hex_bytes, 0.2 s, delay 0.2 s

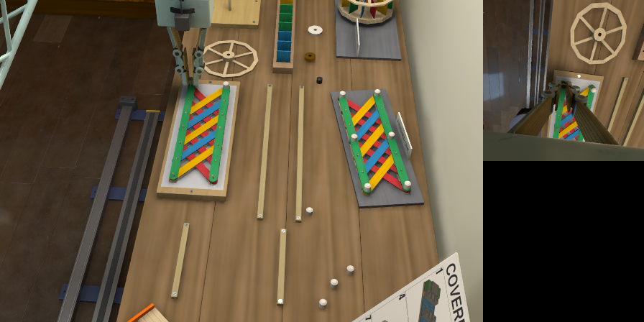R -128 1014 1244, 0 100 0, 100 0 -8, 12. Camera 1079, 0 73 69, 100 0 0

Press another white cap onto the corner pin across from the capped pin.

7FA7FE837800800800FFF
